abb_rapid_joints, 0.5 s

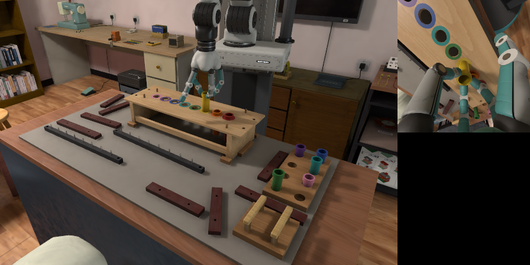R joints 1 12 126 0 42 -78, 470 -8 191, 0 0 -100, 23 97 0, 26, tips 0 -20 145, 90 -29 144, 12 18 146, -12 17 146, -96 -31 143. Torso joints 711. Base. Camera 1354 310 571, -81 -32 -50, -36 93 0
MoveAbsJ [1.3,11.5,126.2,0.1,42.2,-77.8], vmax, fine, tool0;
g_MoveTo 25.5;
Set_thumb [0.0,-20.1,145.4];
Set_index [89.6,-29.0,144.5];
Set_middle [12.3,17.5,146.1];
Set_ring [-11.7,17.1,146.0];
Set_little [-95.7,-31.4,142.7];
Set_torso [710.8];
Set_base [0.0,0.0,0.0];

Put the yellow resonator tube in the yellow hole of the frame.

MoveAbsJ [1.3,17.8,127.1,0.1,35.1,-77.9], vmax, fine, tool0;
g_MoveTo 10.7;
Set_thumb [1.0,4.9,129.3];
Set_index [89.3,-28.8,144.6];
Set_middle [-5.2,-3.7,129.1];
Set_ring [4.8,-2.5,130.9];
Set_little [-100.0,-32.0,139.5];
